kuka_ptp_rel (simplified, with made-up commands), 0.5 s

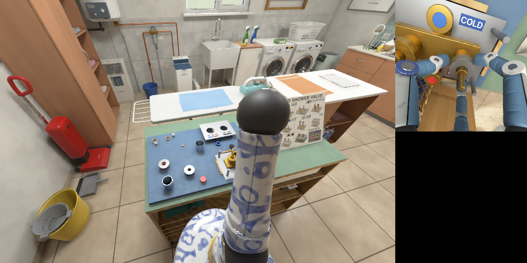R joints 13 24 -26 108 13 51 59, 414 -240 84, -1 0 -100, -24 -97 0, 42, tips 0 -28 146, 25 15 146, -25 15 146. Torso joints 506. Base. Camera 20 130 685, 71 -18 -68, -25 -97 0

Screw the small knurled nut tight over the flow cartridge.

PTP_REL {A1 10.94, A2 -1.43, A3 13.29, A4 -0.07, A5 -6.60, A6 -0.64, A7 -58.75}
GRIP(45.3)
SET_thumb({thumb_x 0.0, thumb_y -2.6, thumb_z 1.0})
SET_index({index_x 1.0, index_y 0.1, index_z 0.6})
SET_middle({middle_x -1.9, middle_y 0.2, middle_z 1.1})
